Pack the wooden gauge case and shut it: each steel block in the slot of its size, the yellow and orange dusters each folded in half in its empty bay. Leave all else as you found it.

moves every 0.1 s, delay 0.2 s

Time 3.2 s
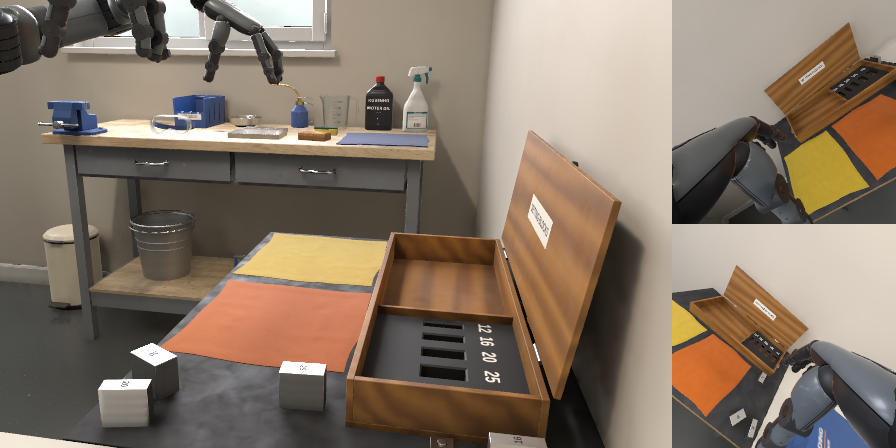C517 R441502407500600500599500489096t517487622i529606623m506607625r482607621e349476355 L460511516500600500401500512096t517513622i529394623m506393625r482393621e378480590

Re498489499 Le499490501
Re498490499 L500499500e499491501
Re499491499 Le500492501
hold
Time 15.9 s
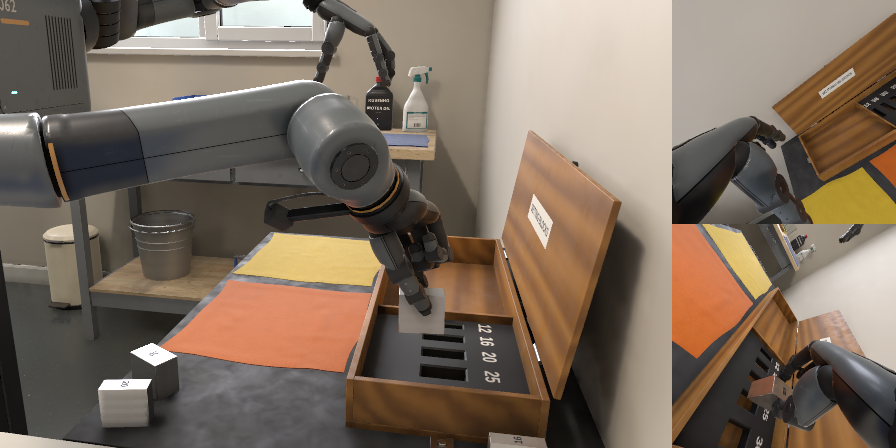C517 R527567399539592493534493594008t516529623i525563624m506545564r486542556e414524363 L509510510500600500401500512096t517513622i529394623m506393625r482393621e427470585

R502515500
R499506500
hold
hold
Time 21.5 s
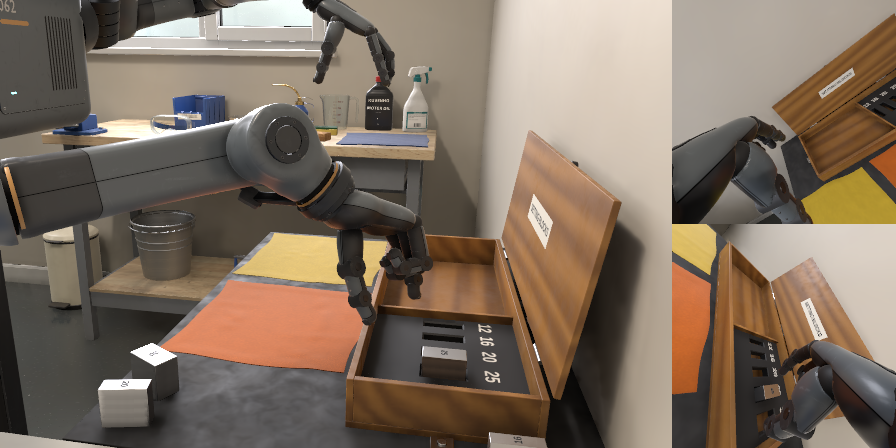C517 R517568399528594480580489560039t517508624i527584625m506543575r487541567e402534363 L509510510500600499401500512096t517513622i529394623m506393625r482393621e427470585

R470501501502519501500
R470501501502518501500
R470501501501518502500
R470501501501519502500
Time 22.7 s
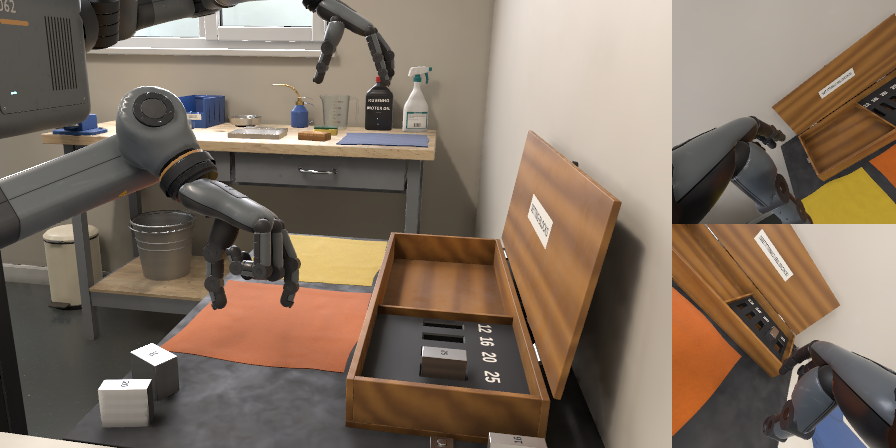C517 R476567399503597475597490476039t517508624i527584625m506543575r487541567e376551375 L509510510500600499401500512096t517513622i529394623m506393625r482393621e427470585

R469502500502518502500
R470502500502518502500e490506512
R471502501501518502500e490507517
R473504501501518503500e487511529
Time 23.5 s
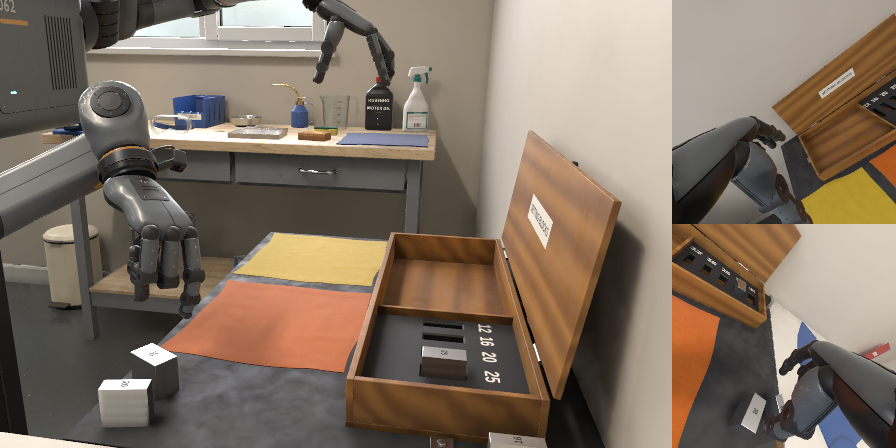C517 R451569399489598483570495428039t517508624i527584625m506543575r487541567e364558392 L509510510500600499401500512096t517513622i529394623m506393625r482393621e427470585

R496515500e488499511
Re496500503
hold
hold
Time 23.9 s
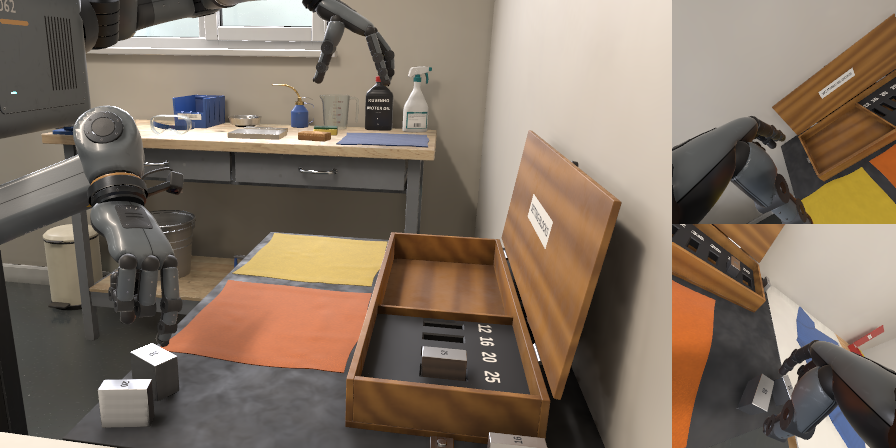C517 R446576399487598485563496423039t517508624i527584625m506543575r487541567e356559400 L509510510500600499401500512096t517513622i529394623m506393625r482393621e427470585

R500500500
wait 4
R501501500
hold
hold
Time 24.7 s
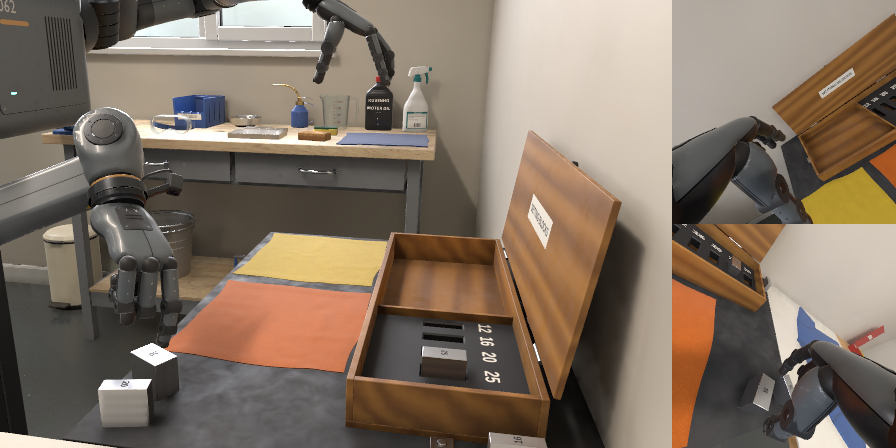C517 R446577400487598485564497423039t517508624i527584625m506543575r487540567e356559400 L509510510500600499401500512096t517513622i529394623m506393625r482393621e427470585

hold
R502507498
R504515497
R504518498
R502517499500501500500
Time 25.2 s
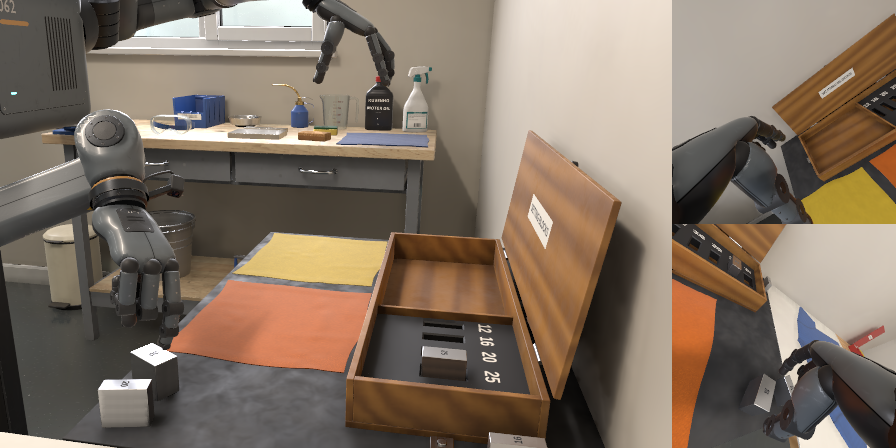C517 R447578399487598485564497423039t517508624i527584625m506543575r487541567e356559400 L509510510500600499401500512096t517513622i529394623m506393625r482393621e427470585

R501516499
R500514500500500500500
R499508500
hold
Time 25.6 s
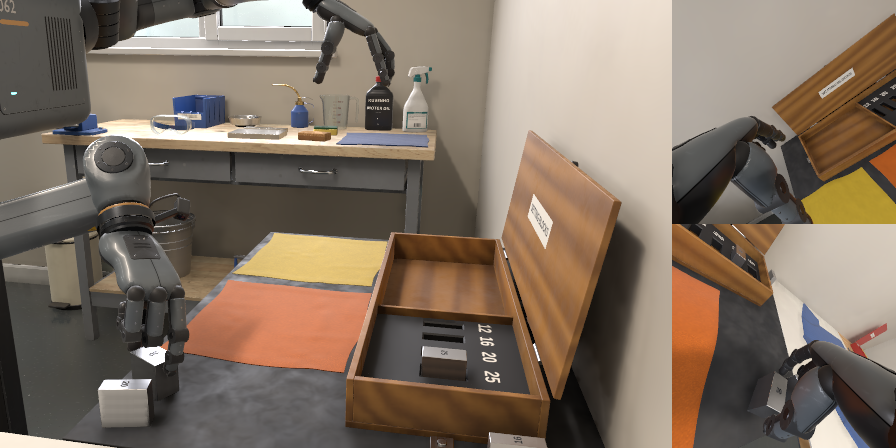C517 R448585399486598485563497422039t517508624i527584625m506543575r487541567e355559401 L509510510500600499401500512096t517513622i529394623m506393625r482393621e427470585

hold
hold
Rt500504500i499494500
Rt500509500i499489500
Rt500510500i499488500
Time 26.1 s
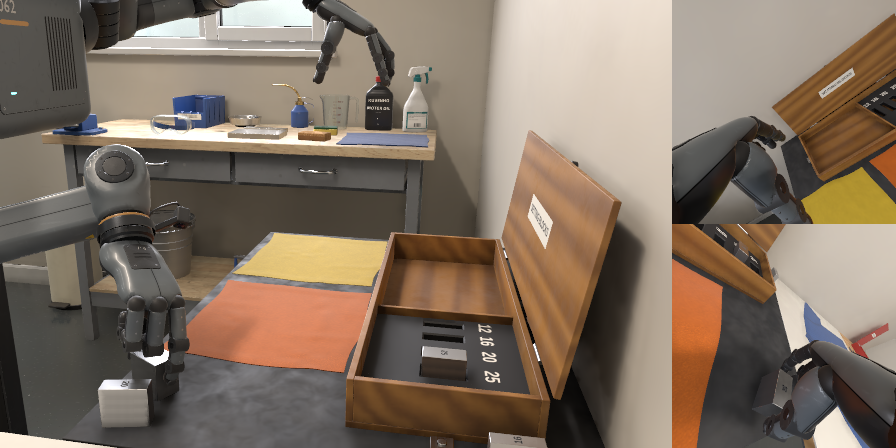C517 R448587399486598485563497423039t517508624i527584625m506543575r487541567e354559401 L509510510500600499401500512096t517513622i529394623m506393625r482393621e427470585

Rt500509500i500499500
Rt500508500i500502500
Rt501505499i499489498m500500499r500500499
R500500500t501514497i498477495m500500497r500500497
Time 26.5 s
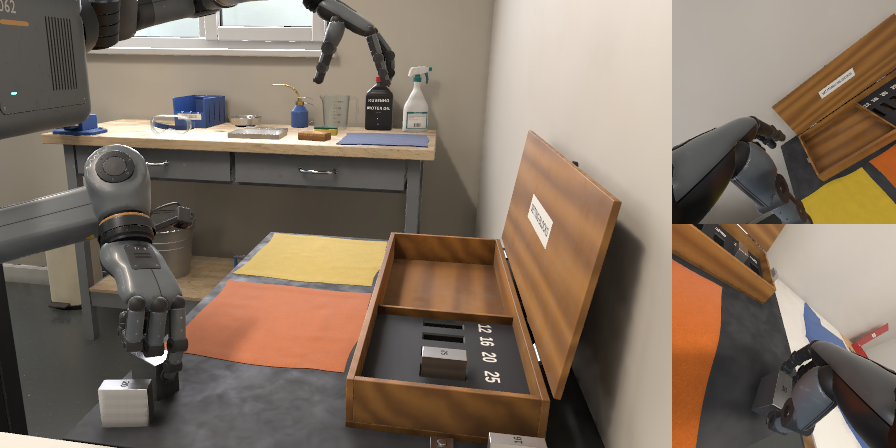C517 R448587399486598485563497423029t516516624i526579625m506543575r487541567e354559401 L509510510500600499401500512096t517513622i529394623m506393625r482393621e427470585

Rt502522494i497469491
R500493500i498472492m500500497r500500497
R499482501t503527494i497471492m500500497r500500497
R500468501500499499500m500500497r500500497
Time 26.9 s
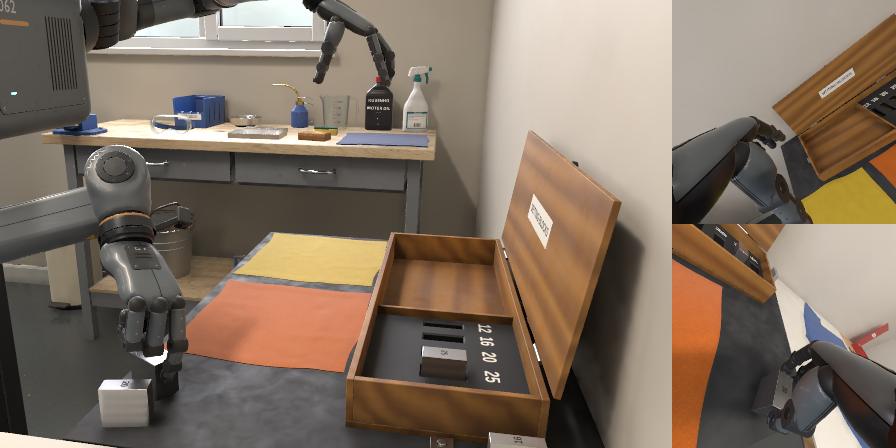C517 R448587398486598485563497422027t516516623i526576625m506544572r487541564e354559401 L509510510500600499401500512096t517513622i529394623m506393625r482393621e427470585

R501458501500496500500t505528494i498473492m500500497r500500497e511503505
R510457498500494500500m500500497r500500497e520505509
R525464496499492500500e533506505
R539477494499491500500m500500497r500501497e543505498
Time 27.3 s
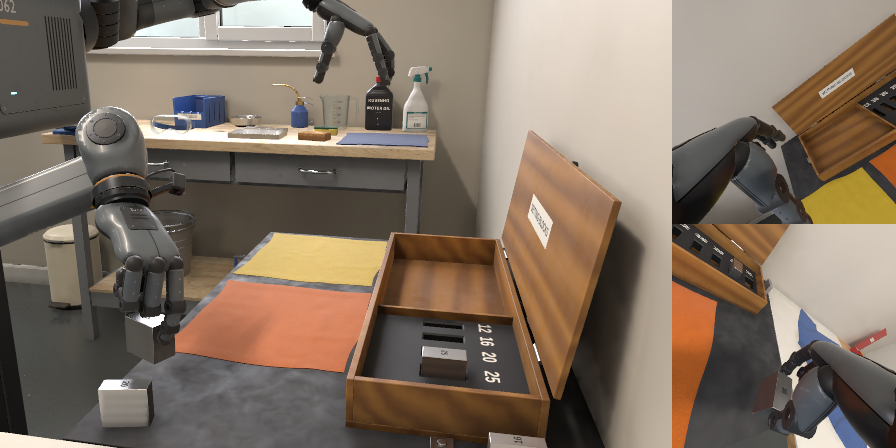C517 R448574399487598484566497425027t514515623i526574625m506544568r487541560e357559402 L509510510500600499401500512096t517513622i529394623m506393625r482393621e427470585

R548489492500491500500e545502494
R551496492500491500500e543499493
R551498492500492500500t506529494m500501498r500501499e541496493
R551498492500492499500e539494493
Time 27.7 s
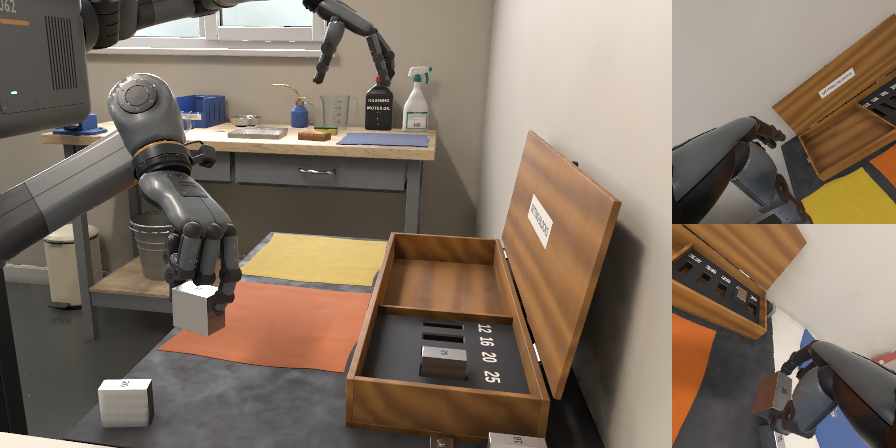C517 R463566396489598483574497433027t515515623i526574625m506544565r487541557e373561402 L509510510500600499401500512096t517513622i529394623m506393625r482393621e427470585

R551497492500492499500e538492493
R550498492500492499500e537490492
R551498491500492499500
R551498491500492499500
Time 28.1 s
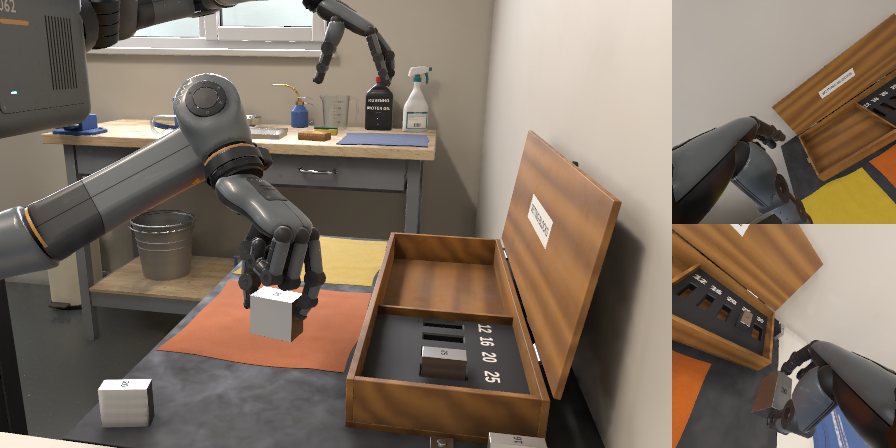C517 R488566392490598481583497444027t515515624i526574625m506545563r486542557e391559399 L509510510500600499401500512096t517513622i529394623m506393625r482393621e427470585

R551497491500492498500
R551498492500492498500
R551498492500492499500
R546503492500492499500
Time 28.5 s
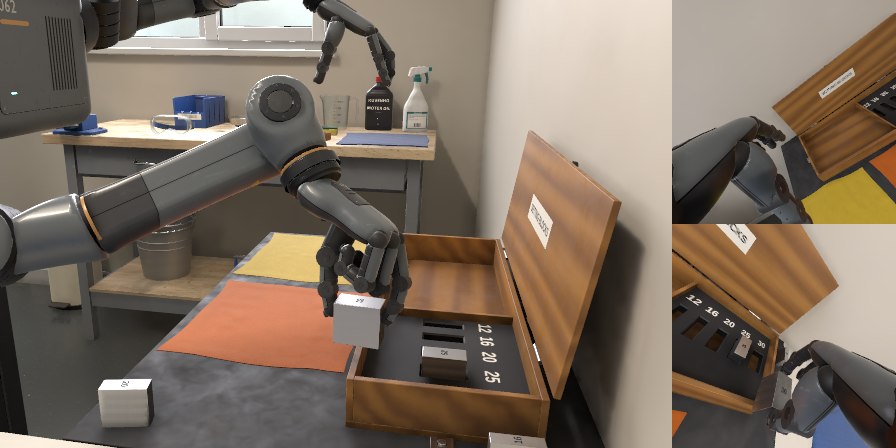C517 R510566388493598480589497454027t516515624i526574625m506545563r486542557e407552397 L509510510500600500401500512096t517513622i529394623m506393625r482393621e427470585

R536512493500494498500
R523519495500496498500
R511521498
R503517500
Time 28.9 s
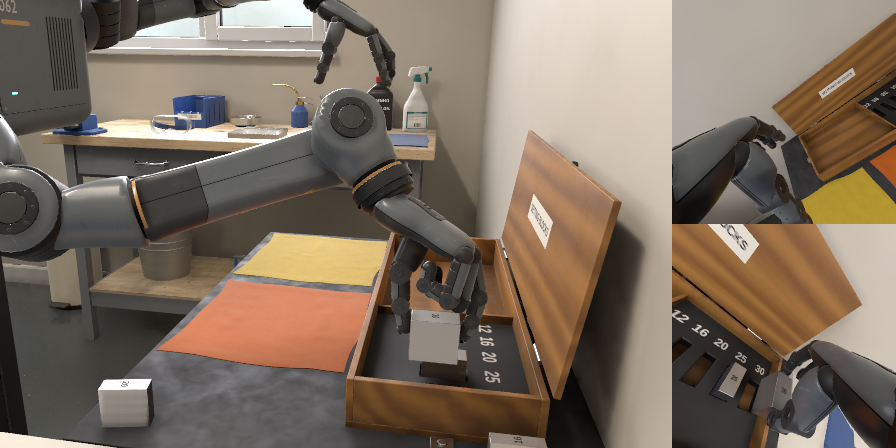C517 R528571385495598480593498463027t516515624i526574625m506545563r486542557e421544396 L510511510500600500401500512096t517513622i529394623m506393625r482393621e427470585

R500508500
hold
hold
hold
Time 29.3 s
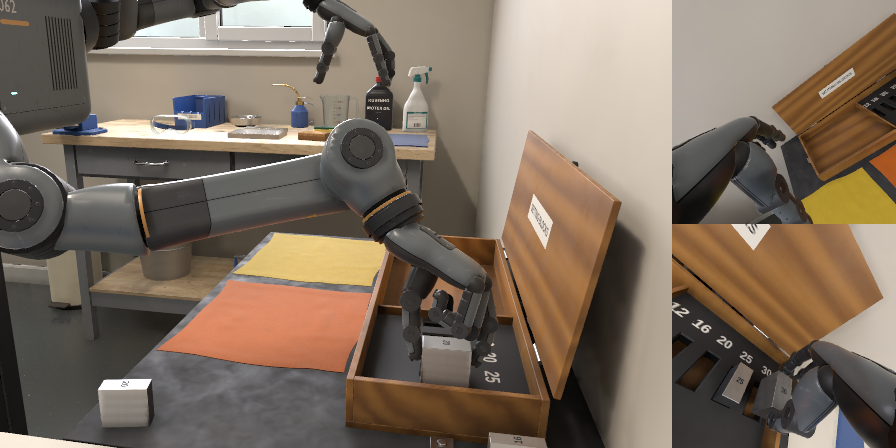C517 R530577385496598480593497464027t516515624i526574625m506545563r486542557e421543397 L509510510500600500401500512096t517513622i529394623m506393625r482393621e427470585

hold
Rt506529493
hold
R498497501
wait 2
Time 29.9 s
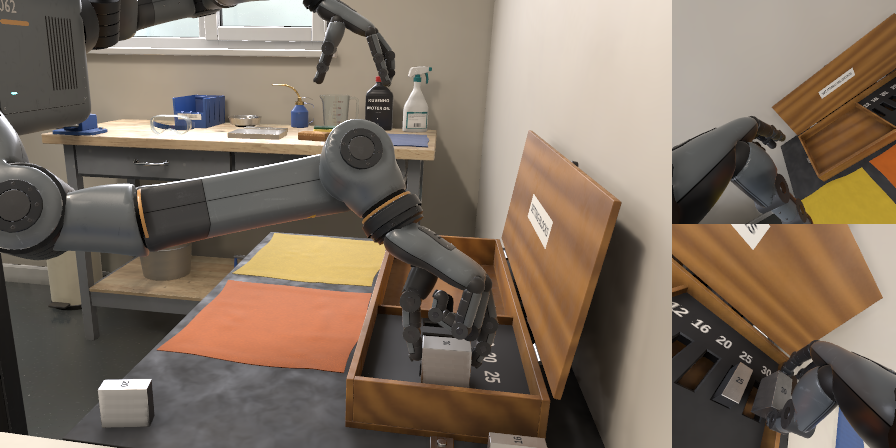C517 R530577385496598480593496464028t516515624i526574625m506545563r486542557e421543397 L509510510500600499401500512096t517513622i529394623m506393625r482393621e427470585

hold
R500501500501500500500
R500505500501501501500
R499508500501501501500
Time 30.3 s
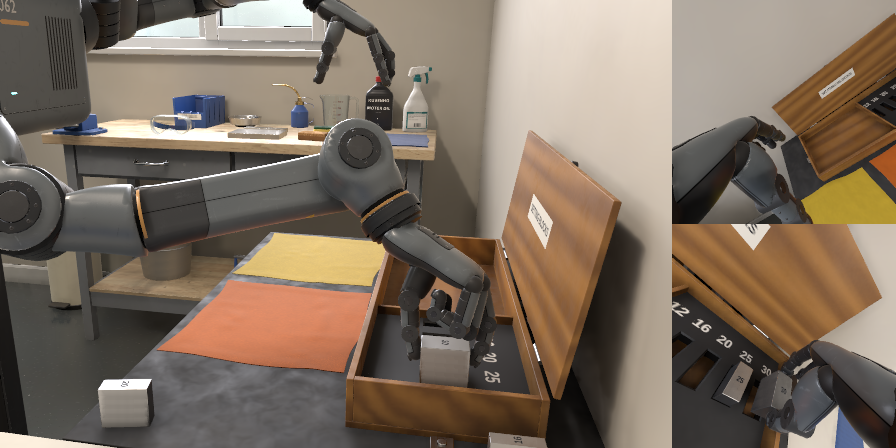C517 R530577385496598480593496464028t517515624i526575625m506545563r486542557e421544397 L509510510500600499401500512096t517513622i529394623m506393625r482393621e427470585

R499509500
R499509500
R499509500
R499510500
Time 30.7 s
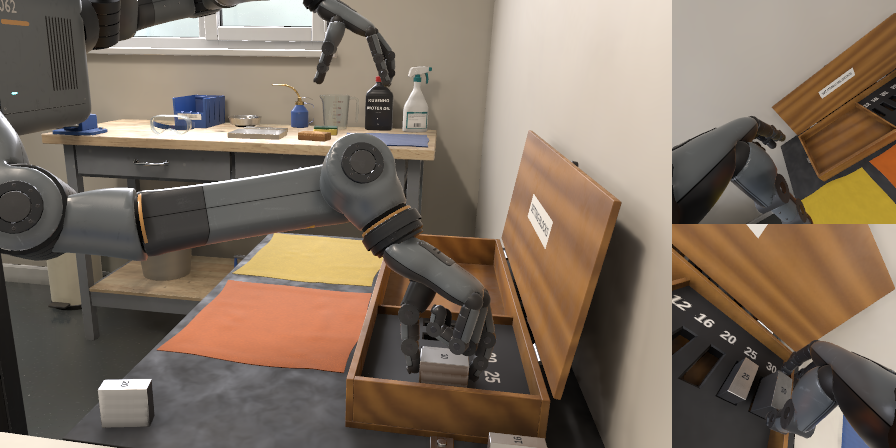C517 R530581384495598481593498463028t517515624i526575625m506545563r486542557e421544397 L509510510500600499401500512096t517513622i529394623m506393625r482393621e427470585

R498511500501500500500
hold
R499500501
hold
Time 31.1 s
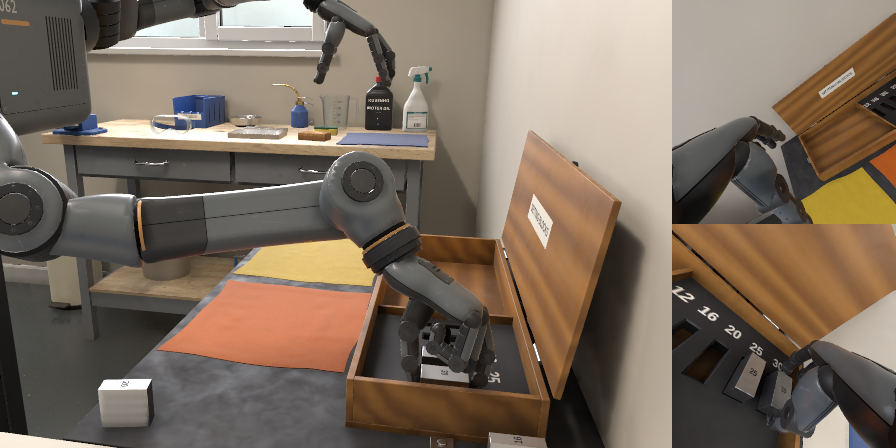C517 R530586384495598482593498463027t517516624i526575625m506545563r486542557e420544398 L510511510500600499401500512096t517513622i529394623m506393625r482393621e427470585

hold
R499499500t503521496i498478495
Rt501507499i499492499
Rt500499500i500501500
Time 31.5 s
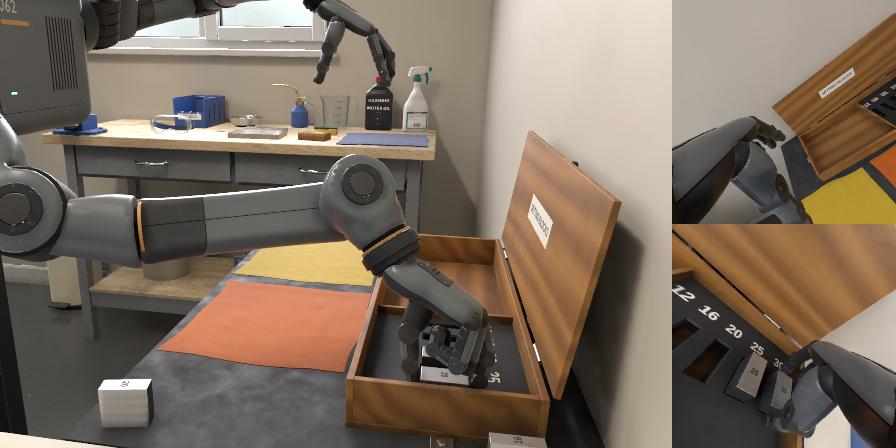C517 R530586384495598482593498463027t517516624i526575625m506545563r486542557e420544398 L509510510500600499401500512096t517513622i529394623m506393625r482393621e427470585

Rt500499500i500501500
Rt500498500i500501500
Rt500498500i500501500
Rt500494500i500505500m500500502r500499502
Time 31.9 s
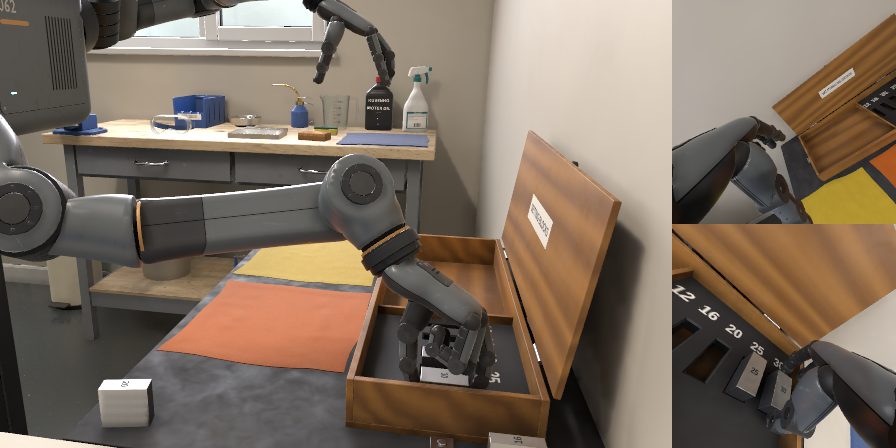C517 R530586384495598482593498463031t516514624i526578625m506545563r486542557e420544398 L509510510500600499401500512096t517513622i529394623m506393625r482393621e427470585

R499500500t500493500i501508500m500500506r500499505
Rt500495500r500498506
Ri500502500m500500506r500499506
R500498500m500500505r500499505
R500488500t501501500m500499505r500500504
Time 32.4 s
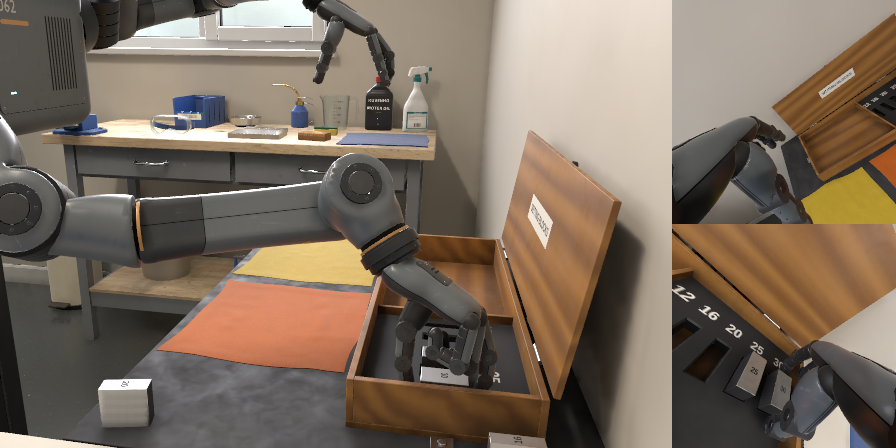C517 R530586384495598482593498463039t516508624i527584625m506544567r487541560e420544398 L509510510500600499401500512096t517513622i529394623m506393625r482393621e427470585

R499475500
R496465500502499500500t500501500
R490461499504498500500m500500501e497499490
R473471498506497500500
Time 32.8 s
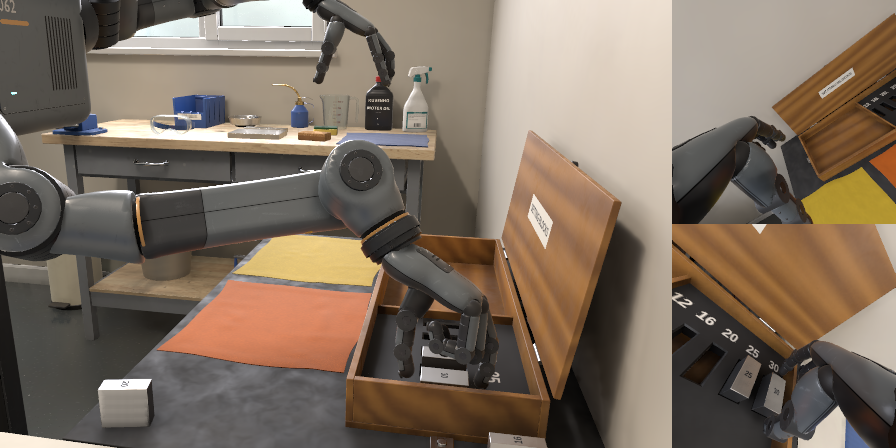C517 R530582384495598482593498463040t517508624i527585625m506544574r487540566e421544397 L509510510500600499401500512096t517513622i529394623m506393625r482393621e427470585

R455486497507496500500
R445496497508496500500
R443499497508496500500
R443501497507496500500
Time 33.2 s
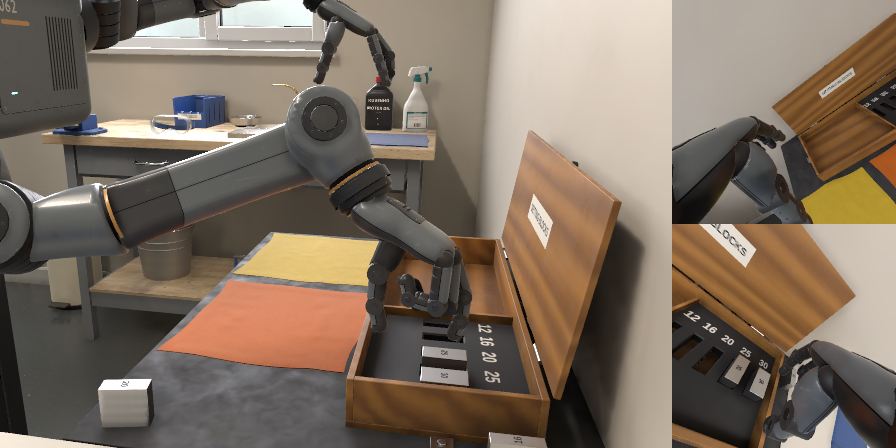C517 R522569384497599488594499467039t517508624i527585625m506544575r487540567e413548393 L509511510500600499401500512096t517513622i529394623m506393625r482393621e427470585

R443502497507496500500
R443502498507496501500
R443502498507496501500
R444502497507496500500
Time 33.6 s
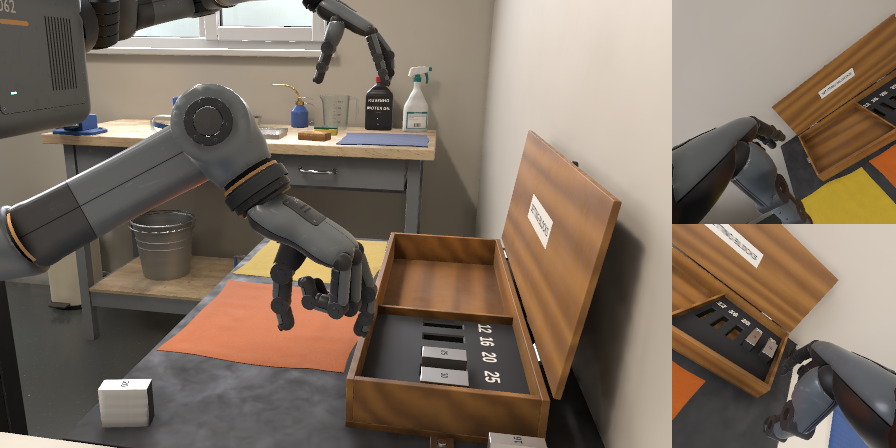C517 R495568383499600500596501473039t517508624i527585625m506544575r487540567e391557392 L509510510500600499401500512096t517513622i529394623m506393625r482393621e427470585

R444502497507496500500
R443501497508497501500
R443502497508497501500
R446508497507496500500
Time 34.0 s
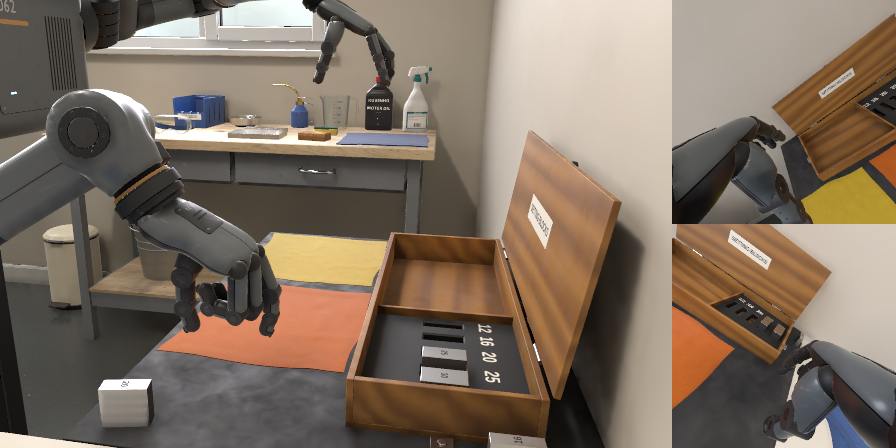C517 R471568383500600509598502480039t517508624i527585625m506544575r487540567e369559394 L509510510500600499401500512096t517513622i529394623m506393625r482393621e427470585

R451514498507496500500
R468521499
R485523499e478492505
R496516499e489494498
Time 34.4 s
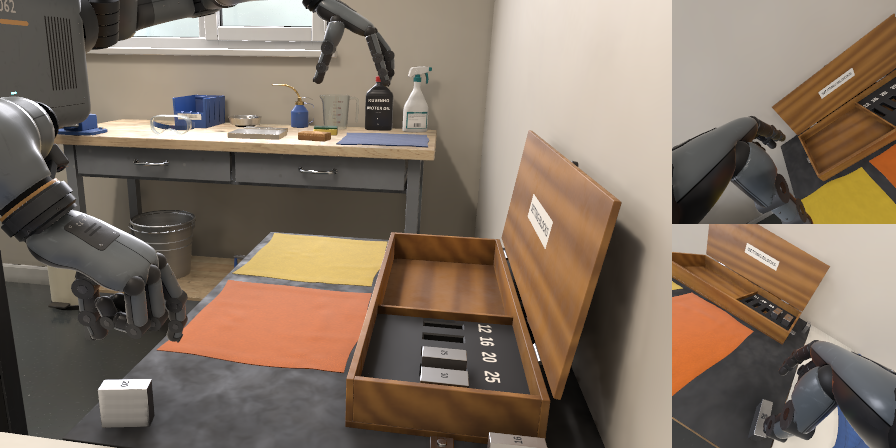C517 R448571383499598519599503485039t517508624i527585625m506544575r487540567e346556401 L509510510500600499401500512096t517513622i529394623m506393625r482393621e427470585

hold
hold
hold
hold
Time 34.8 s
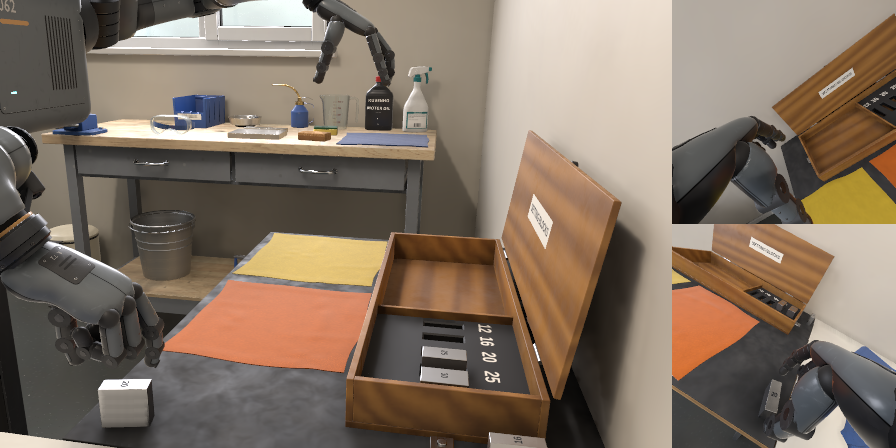C517 R444577382499598521599504486039t517508624i527585625m506544575r487540567e340554403 L509510510500600499401500512096t517513622i529394623m506393625r482393621e427470585

hold
R500500500
hold
hold
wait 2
